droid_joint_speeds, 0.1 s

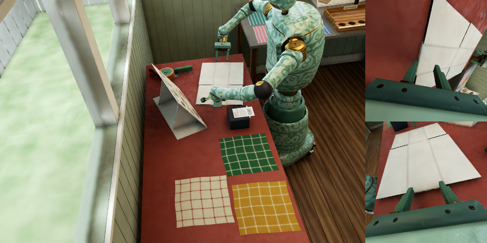R joints 37 74 -59 103 146 -52 -78, 412 -269 33, 16 80 -57, 98 -18 1, 64. L joints 89 51 -106 90 141 -60 26, 484 187 40, -10 -61 -78, -12 -77 62, 40. Torso joints 293. Base. Camera 606 1687 1353, 6 -72 -70, -99 3 -11

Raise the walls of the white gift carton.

[-0.07, -0.01, 0.00, 0.00, 0.00, 0.05, -0.09, 0.42, -0.06, -0.03, 0.01, -0.07, 0.00, 0.01, -0.05, 0.64, 0.000, 0.000, 0.000, 0.00]
